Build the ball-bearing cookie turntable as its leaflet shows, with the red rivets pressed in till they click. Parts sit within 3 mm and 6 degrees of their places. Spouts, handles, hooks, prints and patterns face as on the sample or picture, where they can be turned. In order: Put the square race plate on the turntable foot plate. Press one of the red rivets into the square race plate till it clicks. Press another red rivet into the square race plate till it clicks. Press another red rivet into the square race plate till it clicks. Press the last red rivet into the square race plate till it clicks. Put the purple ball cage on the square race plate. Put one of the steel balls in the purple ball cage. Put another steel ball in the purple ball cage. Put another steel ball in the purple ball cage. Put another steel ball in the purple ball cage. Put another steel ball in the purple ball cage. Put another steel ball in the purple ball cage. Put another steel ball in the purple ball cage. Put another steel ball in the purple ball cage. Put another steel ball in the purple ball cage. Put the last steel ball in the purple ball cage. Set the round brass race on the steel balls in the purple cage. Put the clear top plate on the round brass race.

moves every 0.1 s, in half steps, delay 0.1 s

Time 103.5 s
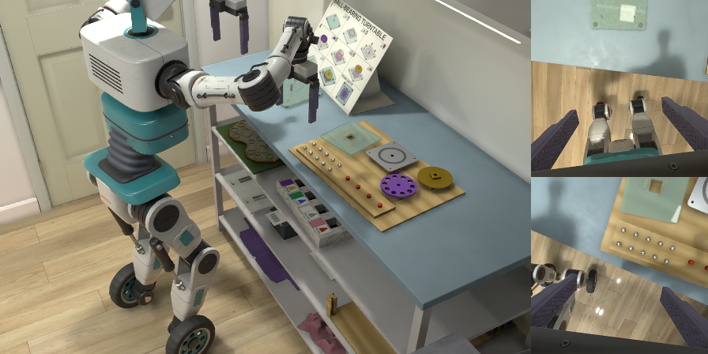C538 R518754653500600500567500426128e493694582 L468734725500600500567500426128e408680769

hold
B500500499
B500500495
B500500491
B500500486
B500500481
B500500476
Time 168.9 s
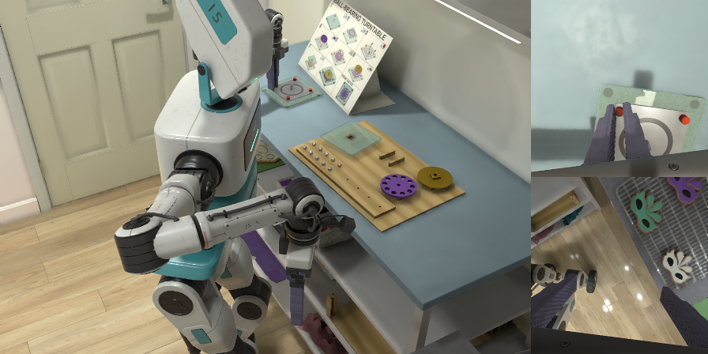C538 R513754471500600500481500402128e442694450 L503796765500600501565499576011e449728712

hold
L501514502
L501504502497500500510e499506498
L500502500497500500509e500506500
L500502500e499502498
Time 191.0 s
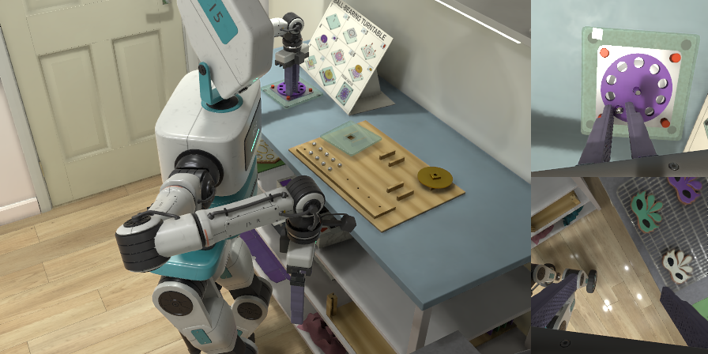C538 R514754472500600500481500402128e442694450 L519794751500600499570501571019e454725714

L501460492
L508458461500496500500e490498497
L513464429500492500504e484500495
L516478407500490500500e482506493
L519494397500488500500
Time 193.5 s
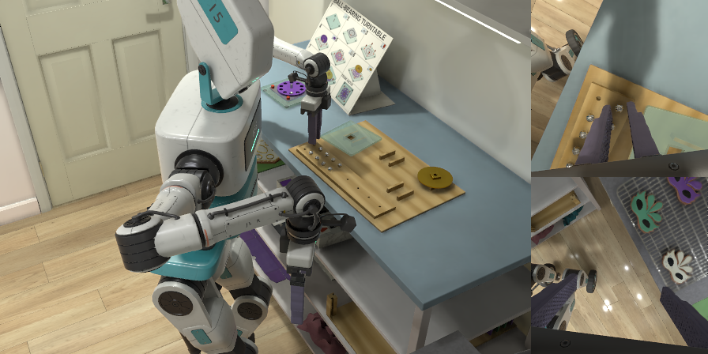C538 R514754472500600500481500402128e442694450 L534792669500600500545500589023e477722718

L500512500
hold
L500502500
L500500500500500500477
L500500500
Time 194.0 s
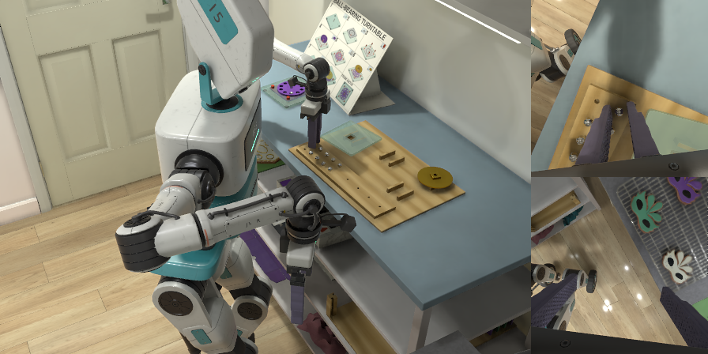C538 R514754472500600500481500402128e442694450 L534794669500600500545500589023e477722718

hold
hold
hold
hold
L498478501
L499456508
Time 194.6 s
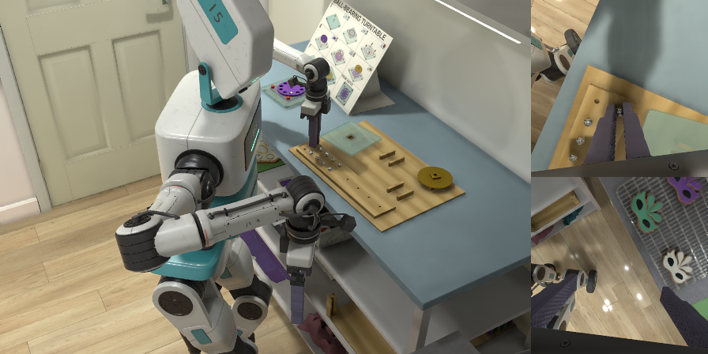C538 R514754472500600500481500402128e442694450 L534794669500600500545500589012e477722718

L497450538500496500500
L492458572500492500500e444514496
L488476595500490500500
L486492607501488502500
L487500611501488502500
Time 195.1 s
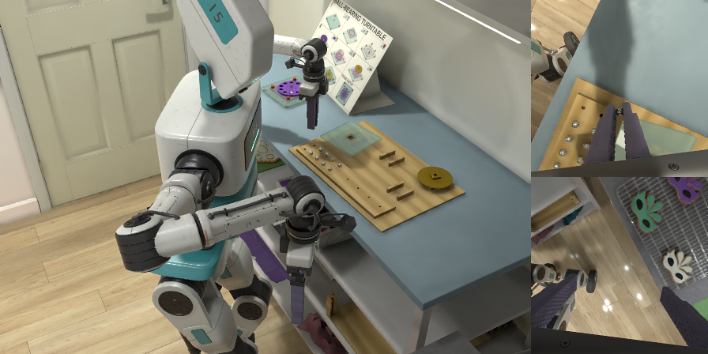C538 R514754472500600500481500402128e442694450 L533784686500600499540501592011e462724716

L487500611503488500500e457502490
L487500611503488500500e468508492
L487500611502488499500e480506493
L487502611502488499500e486500495
L487502611503488500500e497494500
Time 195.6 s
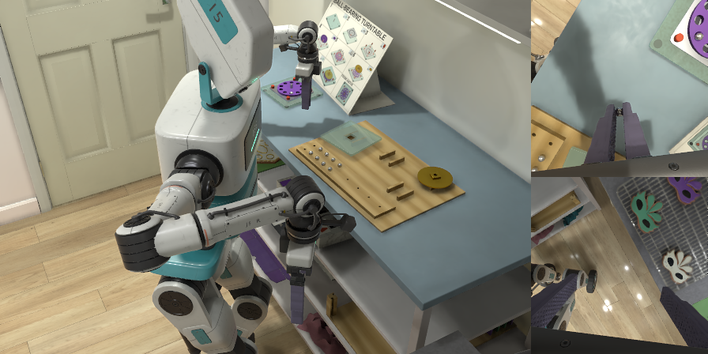C538 R514754472500600500481500402128e442694450 L529784716500600499529501596011e454725714

L489500610503490500500e507496502
L489500610503490500500e516498505
L490506609502488499500e519498505
L490514599502486499500e526496508
L495526569e522500506
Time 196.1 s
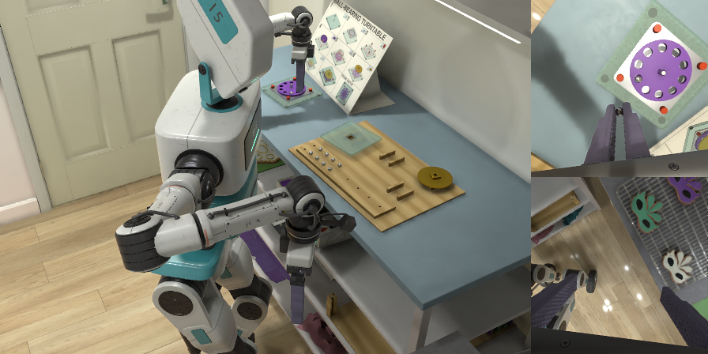C538 R514754472500600500481500402128e442694450 L526785746500600498518502598011e458724716

L498532537
L501522514
L501508504503500500500
hold
hold
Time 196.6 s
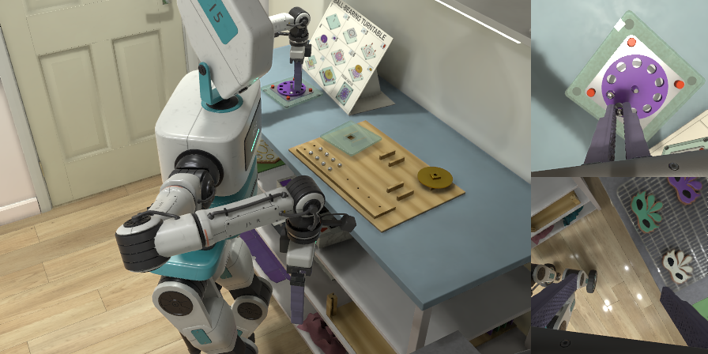C538 R514754472500600500481500402128e442694450 L525790753500600500516500599011e460724716

L502508499
L500516497
L502516499
L500514500
hold
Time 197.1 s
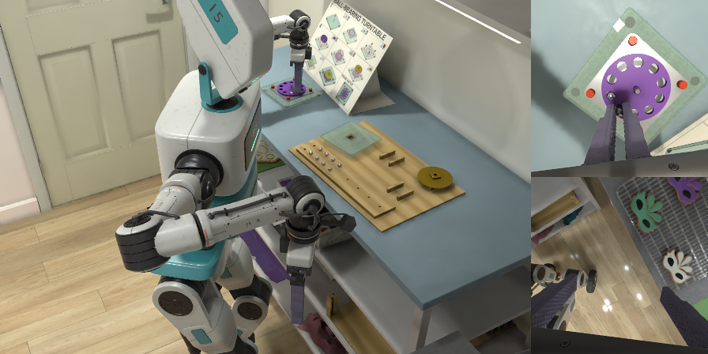C538 R514754472500600500481500402128e442694450 L525793753500600500516500599011e460724716

hold
hold
L502500499500500500510
L502500499500500500508
L500500500
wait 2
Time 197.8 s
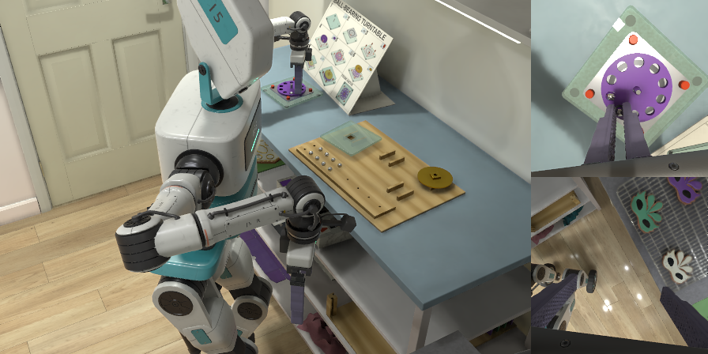C538 R514754472500600500481500402128e442694450 L525794753500600500516500599019e460724716

hold
L500488500
L500468497
L502458476500506500500
L503460442498514501500e481504495
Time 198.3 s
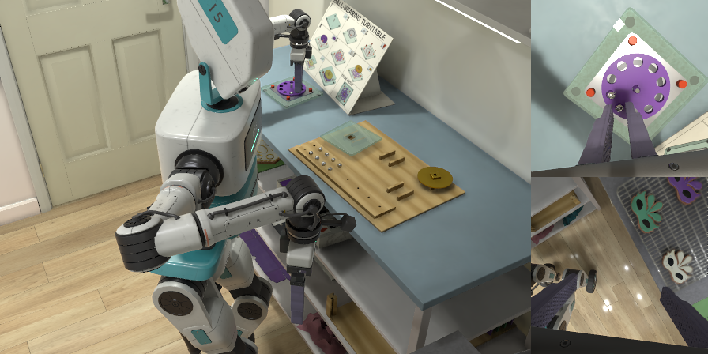C538 R514754472500600500481500402128e442694450 L526789752500600500516500599019e459723716

L506470412498522501504
L507486398498526501500
L507498391497528502500e484504495
L507502388497528502500e496506498
L508502390497528502500e500502500
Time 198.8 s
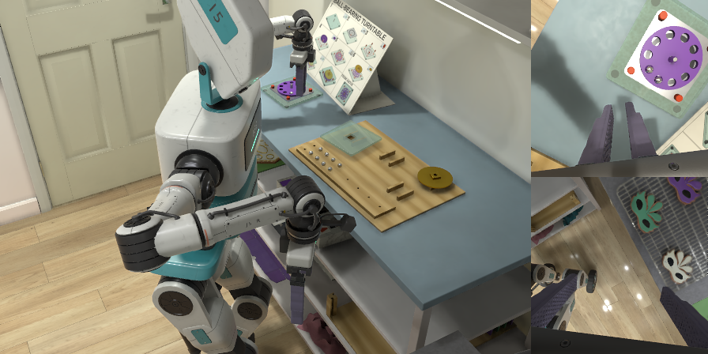C538 R514754472500600500481500402128e442694450 L527784727499600500537501593023e454725714

L507500388497526502500e507500502
L509500387497526502500e519500505
L509500387497528502500e529500508
L508500390496528501500e535496509
L508500390496528501500e547500509
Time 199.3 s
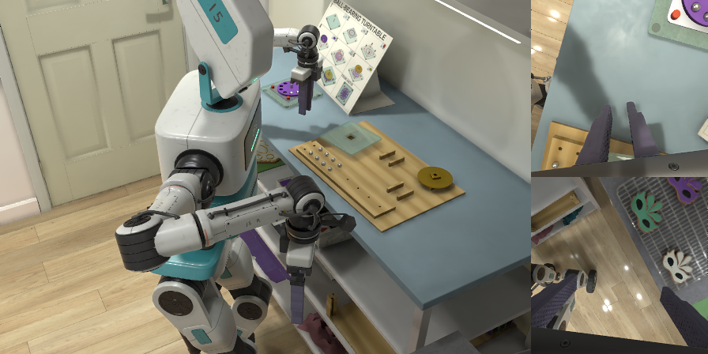C538 R514754472500600500481500402128e442694450 L529784697497600499560502580023e459724716

L508500390497528502500
L508500390497528502500
L507502391495528504500
L508504395497528502500
L505512415496524501500
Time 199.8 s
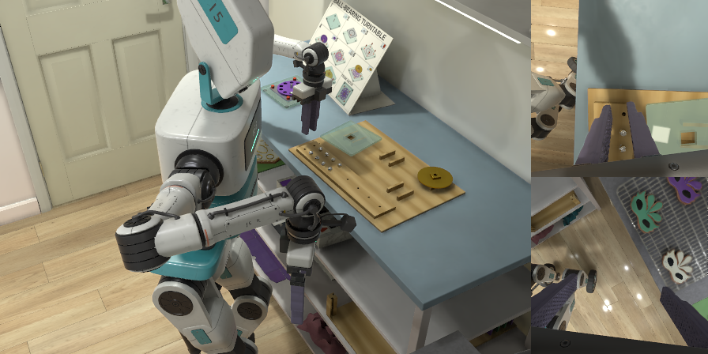C538 R514754472500600500481500402128e442694450 L531784667494600499579505562023e481722718

L503522445
L502520470497504500500
L501510489
hold
hold
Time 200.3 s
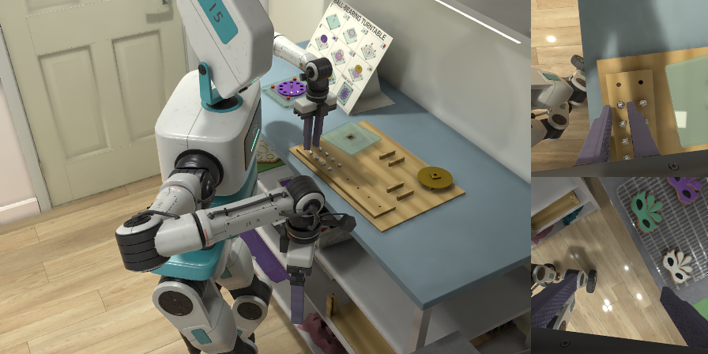C538 R514754472500600500481500402128e442694450 L531788656494600498584506554023e488721717

hold
hold
L501508502
L502518503
L500520503
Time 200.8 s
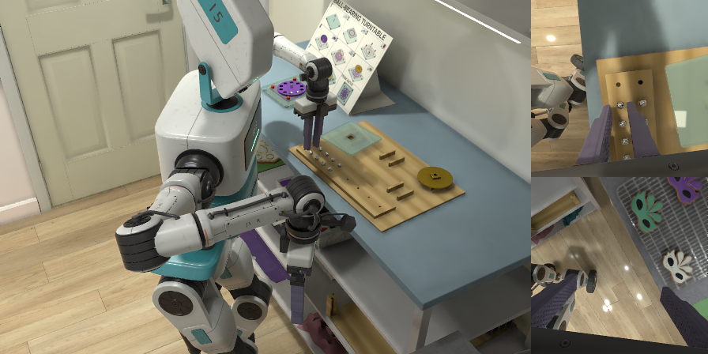C538 R514754472500600500481500402128e442694450 L531789657494600498584506554023e488721717

L500518503
L498518501
L500516500
L500512500
hold
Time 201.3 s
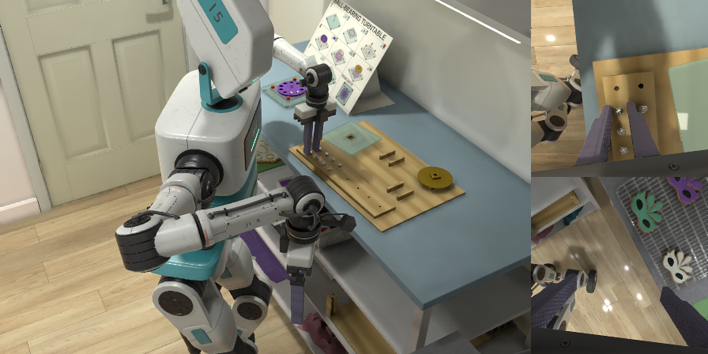C538 R514754472500600500481500402128e442694450 L531794657494600498584506554023e488722717

L500502500
L500500500500498500477
hold
L500500500
hold
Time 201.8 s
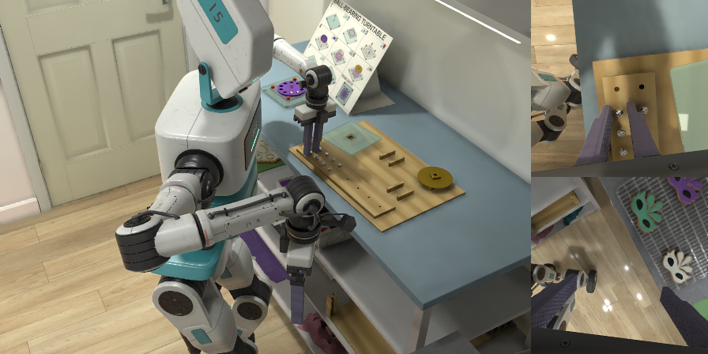C538 R514754472500600500481500402128e442694450 L531794657494600498583506555020e488722717

hold
hold
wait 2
L500480500
L499460506500502500500
L499452531502508499500
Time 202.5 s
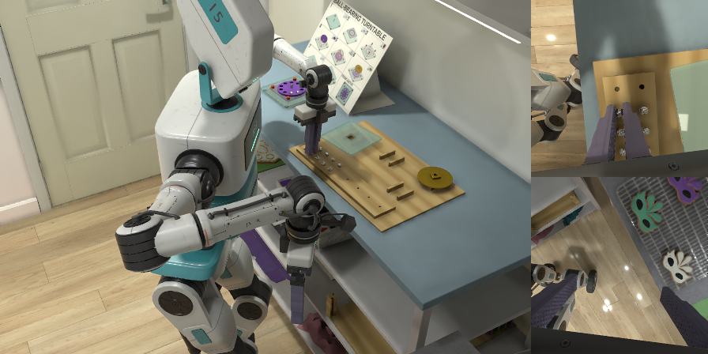C538 R514754472500600500481500402128e442694450 L531791657494600498583506555011e487721717

L498454562502516499500e442506504
L497472588500520500500e423512501
L497492601500524500500e423512499
L495500605502526499500e428508495
L495500605502526499500e437504493
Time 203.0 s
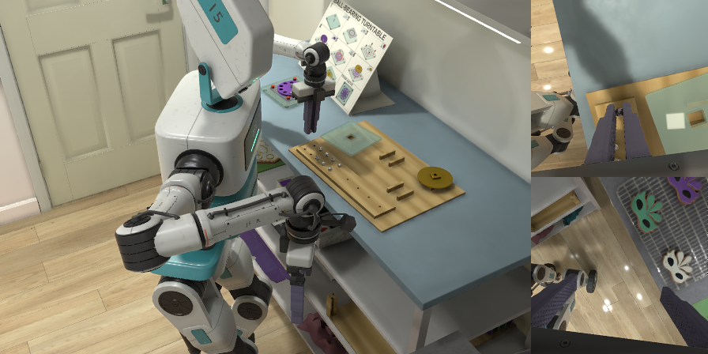C538 R514754472500600500481500402128e442694450 L531784678495600498592505540011e468724717

L496500606502526499500e451504492
L498500605502526499500e464504493
L498500605503526498500e470504493
L498500605502524496500e475502494
L497502604500524497500e485498497
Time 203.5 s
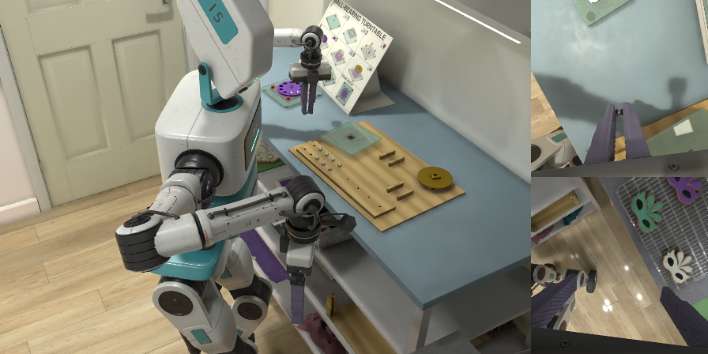C538 R514754472500600500481500402128e442694450 L530784706497600499598504517011e458725715

L496500606502526499500e494496499
L498500605503526498500e506500501
L498500605503526498500e512500503
L499500604503526498500e515498503
L498502602502526499500e525494506
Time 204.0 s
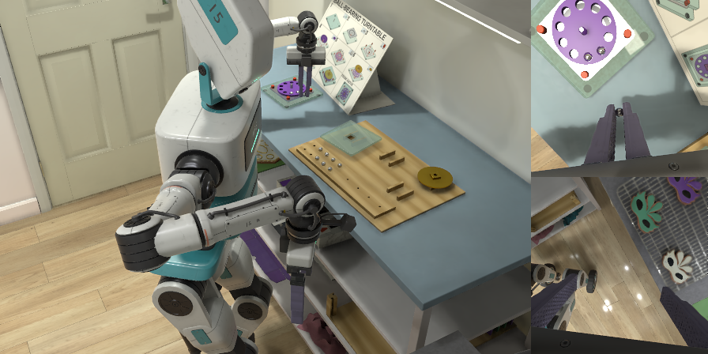C538 R514754472500600500481500402128e442694450 L529784735498600499600502494011e459724716

L499506600502526499500e533496507
L498514590503526498500
L502526562503518498500
L502532532
L503520513
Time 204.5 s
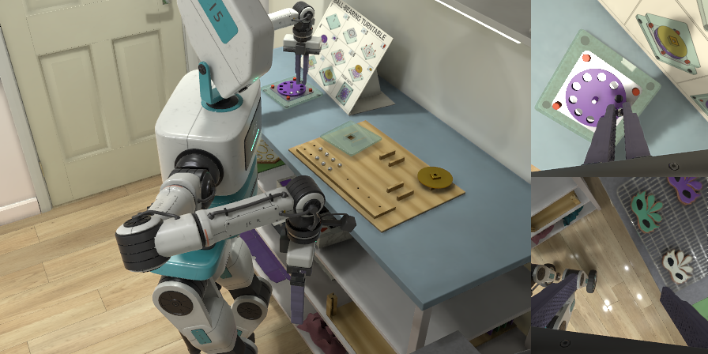C538 R514754472500600500481500402128e442694450 L529788757500600499597500475011e466724717

L502506503
L502500499
hold
L500502500
L502510499
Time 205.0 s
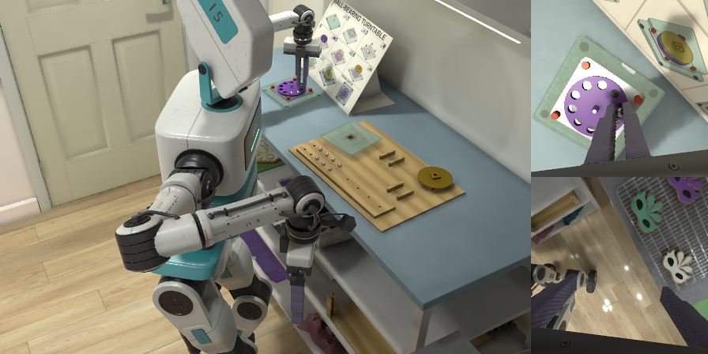C538 R514754472500600500481500402128e442694450 L529790758500600500597500474011e466724717

L503516498
L503518498
L502516499
hold
L500502500
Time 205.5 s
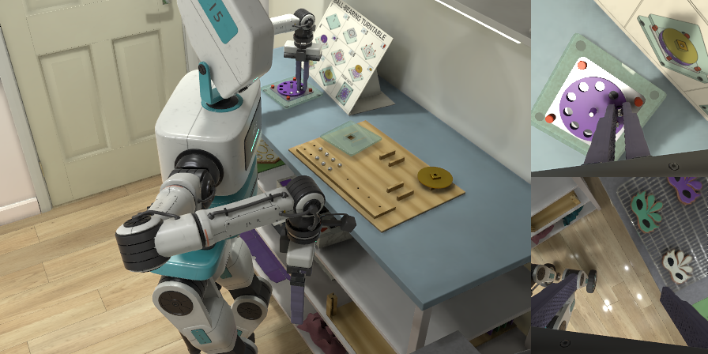C538 R514754472500600500481500402128e442694450 L529794758500600500597500474011e466724717

hold
hold
L500500500500500500510
L500500500500500500508
hold
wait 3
